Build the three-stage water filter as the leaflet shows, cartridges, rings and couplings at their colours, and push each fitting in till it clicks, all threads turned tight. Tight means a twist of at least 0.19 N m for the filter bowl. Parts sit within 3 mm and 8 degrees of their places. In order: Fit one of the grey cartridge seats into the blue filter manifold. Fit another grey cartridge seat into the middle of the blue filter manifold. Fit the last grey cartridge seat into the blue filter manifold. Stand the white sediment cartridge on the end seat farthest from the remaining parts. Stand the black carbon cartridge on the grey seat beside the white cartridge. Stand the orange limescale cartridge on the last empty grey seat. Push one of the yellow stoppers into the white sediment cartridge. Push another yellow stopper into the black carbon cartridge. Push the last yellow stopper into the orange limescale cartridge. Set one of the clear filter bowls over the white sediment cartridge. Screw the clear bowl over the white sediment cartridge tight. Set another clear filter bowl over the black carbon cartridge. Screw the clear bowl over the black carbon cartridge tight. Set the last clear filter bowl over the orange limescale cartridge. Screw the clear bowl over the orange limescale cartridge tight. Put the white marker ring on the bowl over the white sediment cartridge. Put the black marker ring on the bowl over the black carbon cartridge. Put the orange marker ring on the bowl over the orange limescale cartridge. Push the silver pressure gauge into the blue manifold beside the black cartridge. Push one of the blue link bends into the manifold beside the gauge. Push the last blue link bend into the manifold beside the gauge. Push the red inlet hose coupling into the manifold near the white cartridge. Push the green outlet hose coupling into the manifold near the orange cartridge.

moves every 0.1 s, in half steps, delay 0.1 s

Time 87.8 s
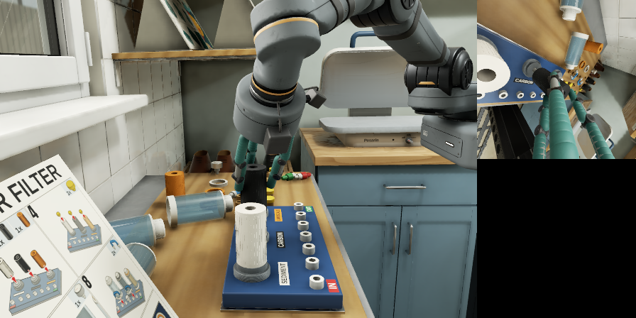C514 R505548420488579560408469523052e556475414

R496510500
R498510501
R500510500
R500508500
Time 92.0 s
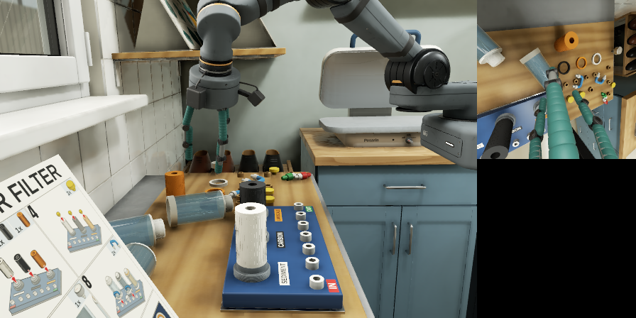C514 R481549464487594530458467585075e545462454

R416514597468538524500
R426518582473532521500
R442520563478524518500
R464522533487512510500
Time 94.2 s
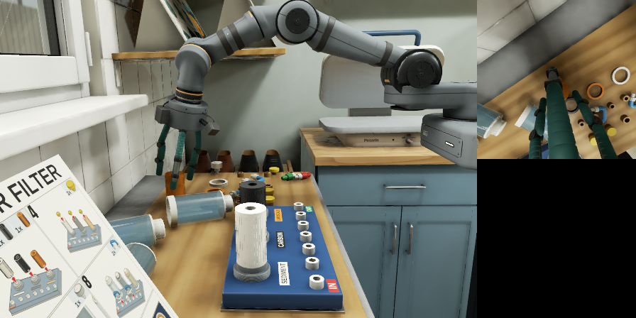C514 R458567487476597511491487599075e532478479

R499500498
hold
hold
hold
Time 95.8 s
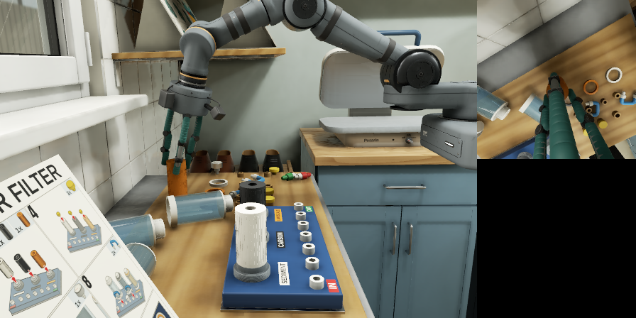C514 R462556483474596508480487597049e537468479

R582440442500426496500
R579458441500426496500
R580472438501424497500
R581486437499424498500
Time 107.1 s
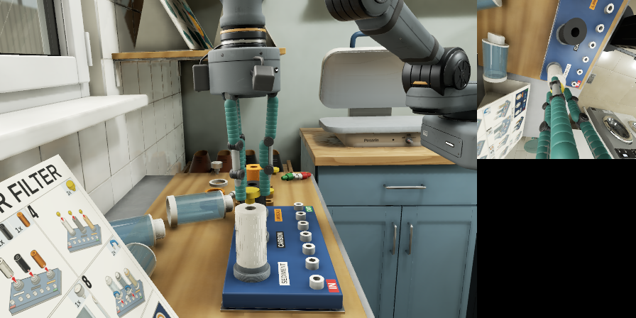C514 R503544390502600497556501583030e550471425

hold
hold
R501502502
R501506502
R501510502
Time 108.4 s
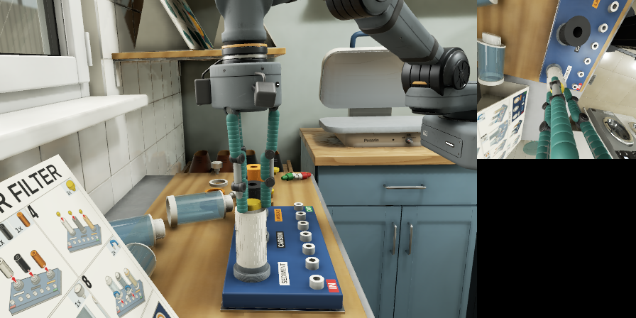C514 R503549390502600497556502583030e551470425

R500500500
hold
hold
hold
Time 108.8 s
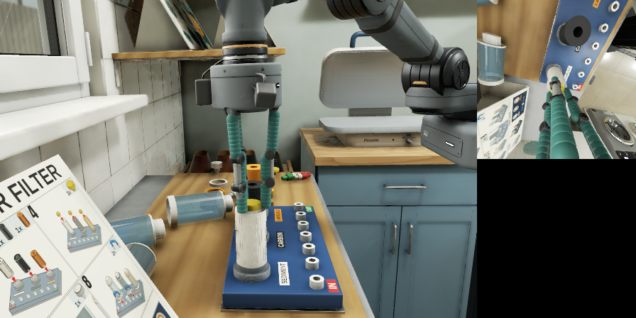C514 R503549390502600497556501583030e551470425

hold
hold
R500500500502500499517
hold
hold
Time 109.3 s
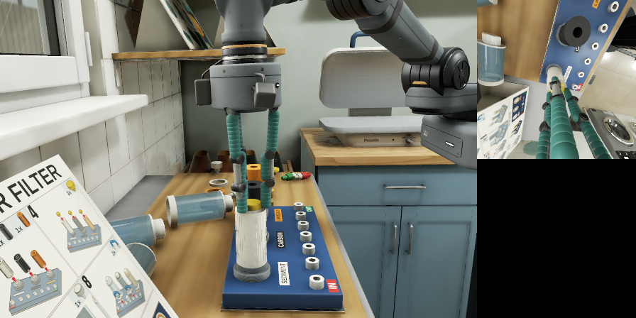C514 R503549390502600498556501583032e550471425

hold
hold
hold
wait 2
R499482514
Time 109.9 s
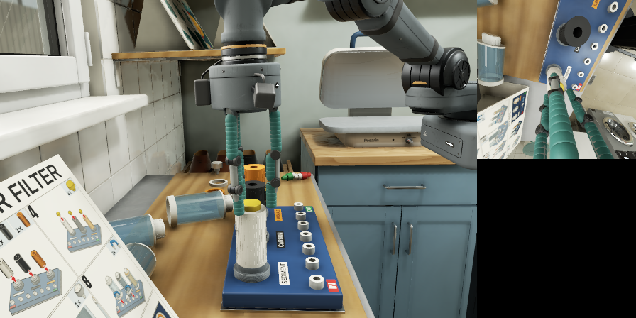C514 R503549390502600498556501583047e550471425

R500466535501500502506
R501470576504500502500
R502488608507502503500
R498496625509502504500
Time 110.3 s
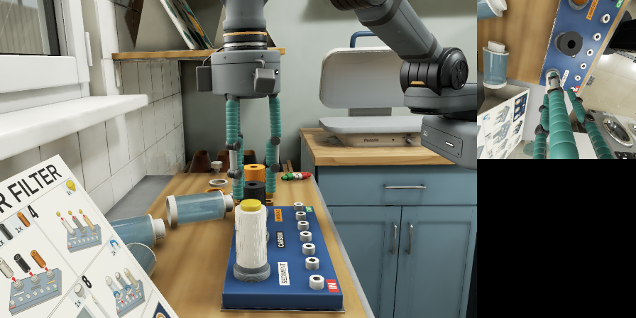C514 R503544398501600499556500583053e552464430

R495496627509502504500
R492498623508502502500
R494500625508504502500
R495498624510506501500
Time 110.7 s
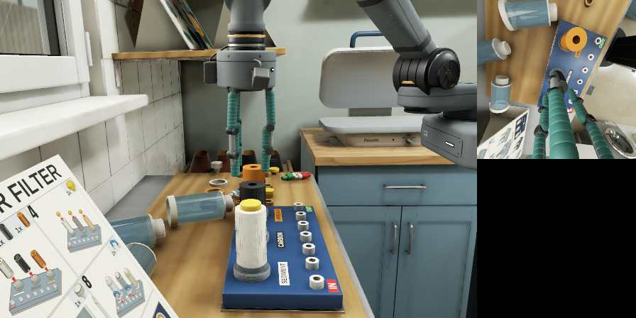C514 R502543429497600505557497582053e556452449

R500496624510506501500
R506504622509504499500
R512516621508504498500
R517532618507502496500
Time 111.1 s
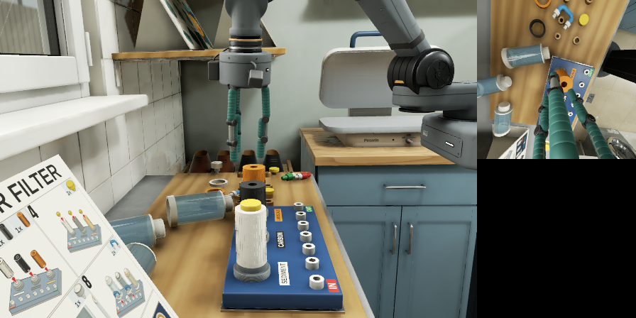C514 R502544456497599511560493579053e558448462

R523542612505500497500
R532550607501498497500
R539554600493496497500
R544558597487494498500
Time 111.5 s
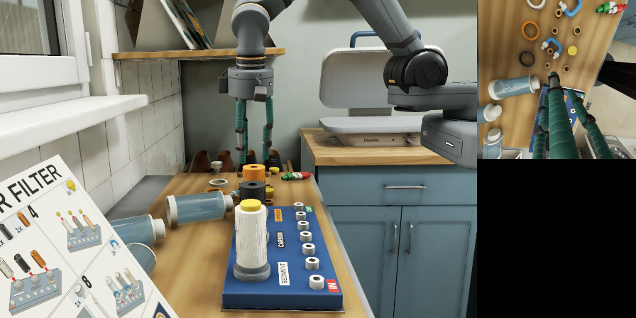C514 R508554480499599512559490580053e557447475

R546558592486494499500
R539554572487496498500
R527548549490498499500
R513536522
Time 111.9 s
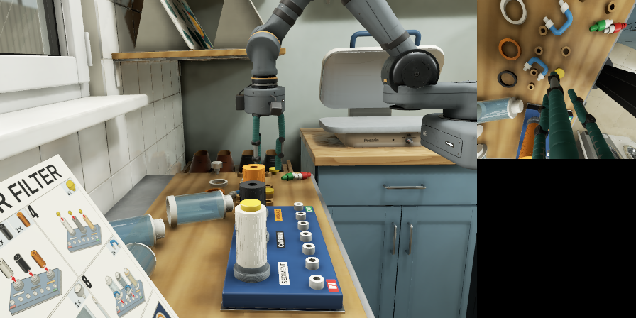C514 R516565496500600503556497583053e557448488

R504524507
R500512500500500500500
R500506500
hold
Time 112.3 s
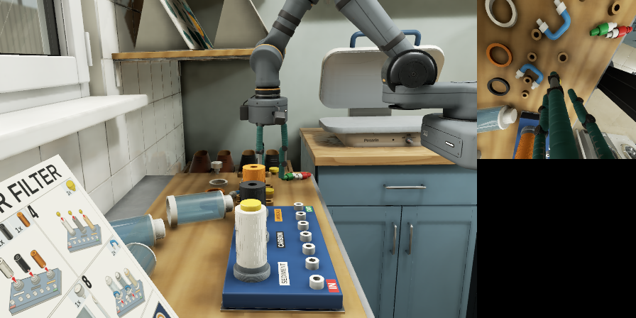C514 R518571499500600501556499583053e554451492

R500502500
hold
hold
hold
R500520500
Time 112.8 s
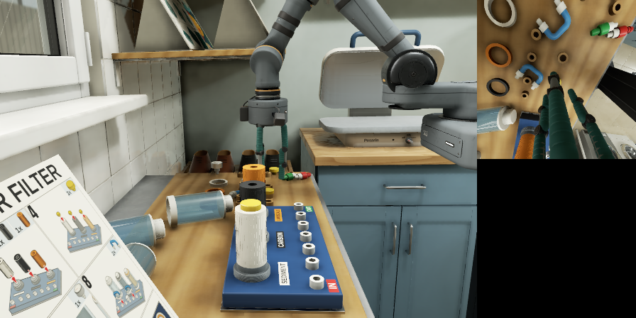C514 R518571499500600501556499583053e554451492

R499542498498500501500
R497548499
R497536499
R500520500
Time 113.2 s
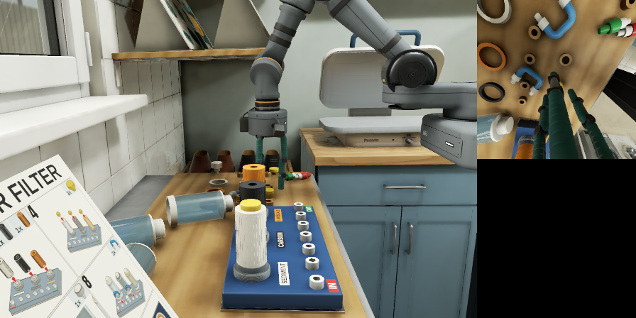C514 R518579499500600500556500583053e549455493

hold
hold
R500498500500500500464
hold
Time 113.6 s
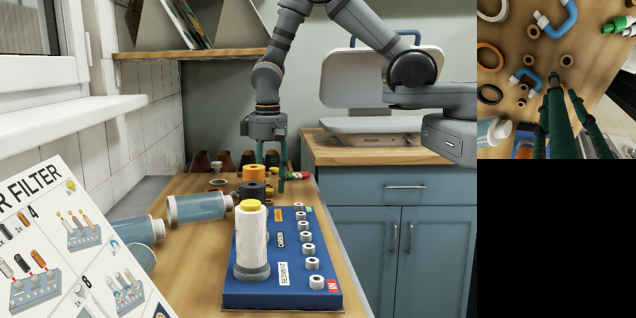C514 R518580499500600500556500583053e548456493

hold
hold
hold
hold
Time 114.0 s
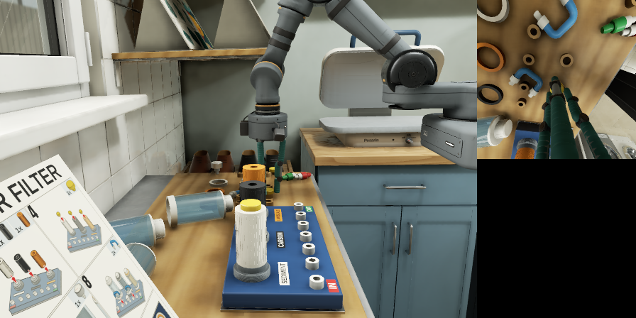C514 R518580499500600500556500583031e548456493

hold
hold
hold
hold
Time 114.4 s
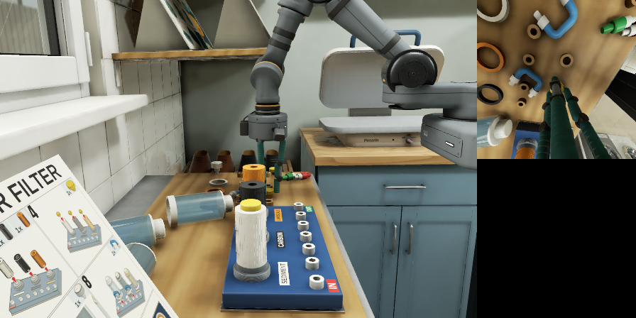C514 R518580499500600500556500583030e548456493

R500486500
R499468498500502500500
R497454483497510502500
R492446460494522506500
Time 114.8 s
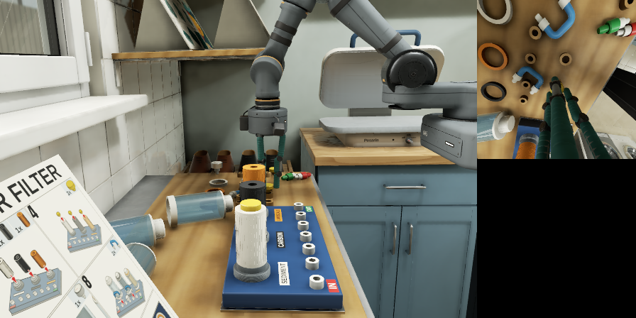C514 R517574498499600499559501581030e552453492

R489432434493536511500
R485422416492546514500
R485418409489550513500
R482418408489552513500
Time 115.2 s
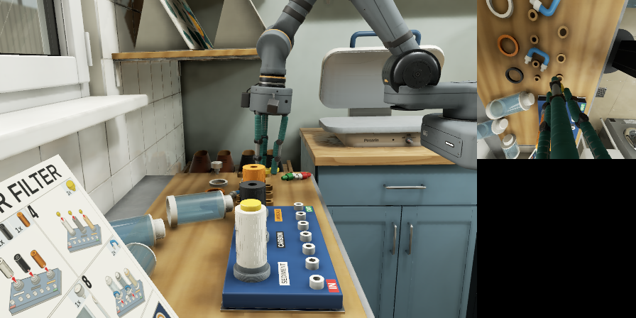C514 R514558481488599496580512558030e565443481

R481422406489554513500
R483430401490554511500
R483444398492556502500
R481456395493558497500
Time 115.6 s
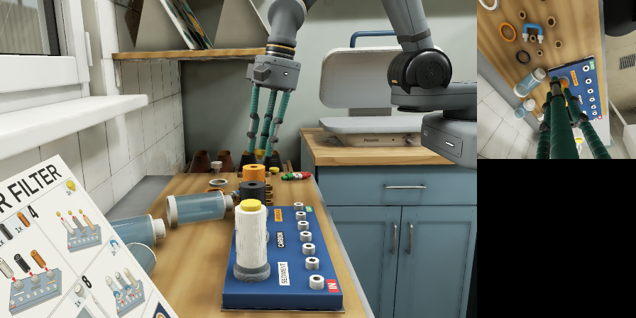C514 R511544463479598495594522525030e575439470

R481472390493562492500
R482484385495566487500
R482494380493568481500
R483500382492568479500
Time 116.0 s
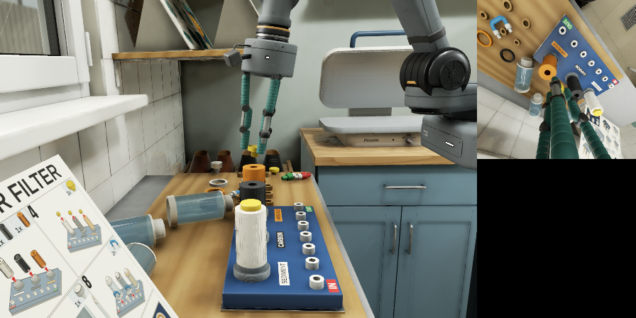C514 R507538435488599500595511471030e569444450

R487512405493554485500
R490520433494536490500
R497520467495518496500
R498518489
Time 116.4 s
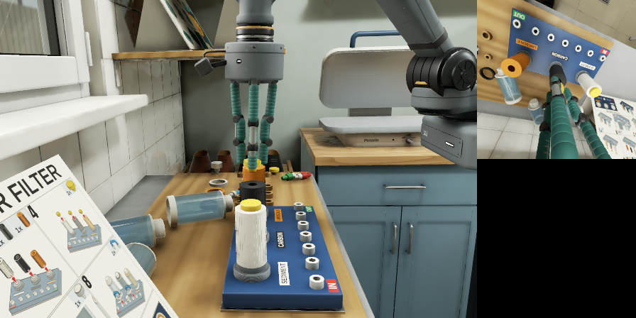C514 R505541421497600500584502445030e561451441

R500514500
R501508502
R498504501500500500500
hold
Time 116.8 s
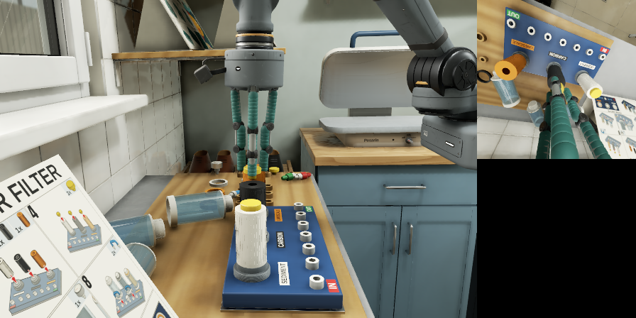C514 R505543420497600499583502444030e560452440

hold
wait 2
R500504500
R501510497
R501512497
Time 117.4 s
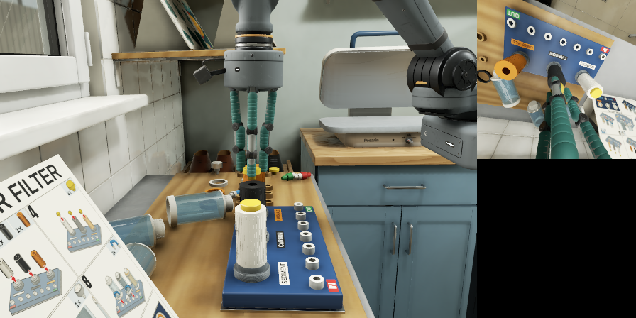C514 R505544420497600499583502444030e560453440

R500510500
R500510500
R500510500
R500510500
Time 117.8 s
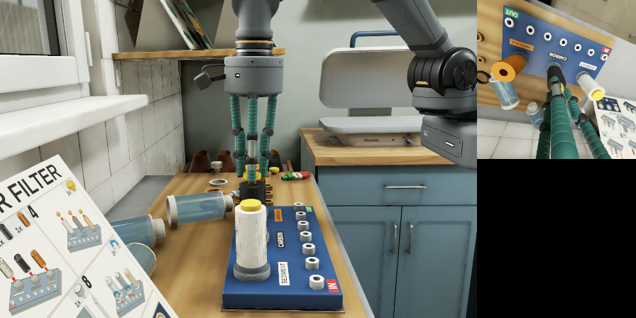C514 R505547420497600499583502444030e559453440

R500512500
R500512500
R500510500
R500506500
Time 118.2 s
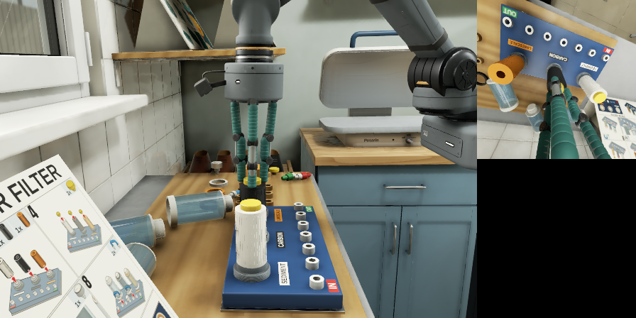C514 R505549420497600499583502444030e559454439

R500500500
hold
hold
hold
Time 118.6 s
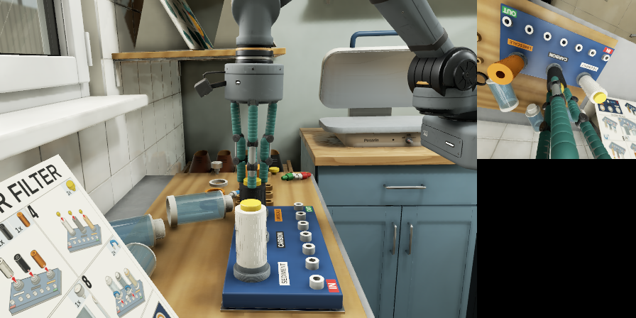C514 R505549420497600499583502444030e559454439

hold
hold
R500500500499500498517
hold
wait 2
